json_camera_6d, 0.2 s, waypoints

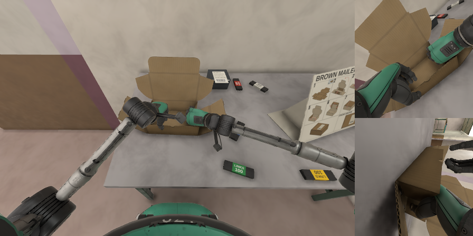R 83 -12 665, 9 -28 96, -100 1 10, 0, tips 13 42 122, 16 54 126, 4 52 126, -12 49 121, -27 49 109. L -59 19 547, 2 58 81, -17 80 -57, 30, tips 15 -24 125, 21 -68 125, 4 -69 125, -13 -68 122, -28 -68 110. Base. Head 0 46. Camera 1318, 0 -63 -78
{"right": {"position": [0.083, -0.012, 0.665], "rotation": [0.041, 0.960, 0.276, -0.995, 0.015, 0.098], "gripper": 0.000, "thumb": [0.013, 0.042, 0.122], "index": [0.016, 0.054, 0.126], "middle": [0.004, 0.052, 0.126], "ring": [-0.012, 0.049, 0.121], "little": [-0.027, 0.049, 0.109]}, "left": {"position": [-0.059, 0.019, 0.547], "rotation": [0.986, 0.127, -0.112, -0.169, 0.802, -0.574], "gripper": 0.030, "thumb": [0.015, -0.024, 0.125], "index": [0.021, -0.068, 0.125], "middle": [0.004, -0.069, 0.125], "ring": [-0.013, -0.068, 0.122], "little": [-0.028, -0.068, 0.110]}, "base": [0.000, 0.000, 0.000], "head": [0.000, 0.800]}

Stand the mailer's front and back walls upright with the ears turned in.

{"right": {"position": [0.088, -0.009, 0.675], "rotation": [0.043, 0.956, 0.289, -0.994, 0.012, 0.107], "gripper": 0.000, "thumb": [0.018, 0.065, 0.112], "index": [0.019, 0.036, 0.119], "middle": [0.005, 0.044, 0.122], "ring": [-0.012, 0.046, 0.119], "little": [-0.027, 0.048, 0.109]}, "left": {"position": [-0.104, -0.014, 0.540], "rotation": [0.811, 0.441, -0.384, -0.580, 0.690, -0.433], "gripper": 0.047, "thumb": [0.015, -0.016, 0.125], "index": [0.021, -0.078, 0.126], "middle": [0.004, -0.078, 0.125], "ring": [-0.013, -0.078, 0.121], "little": [-0.027, -0.079, 0.109]}, "base": [0.000, 0.000, -0.001], "head": [0.000, 0.800]}
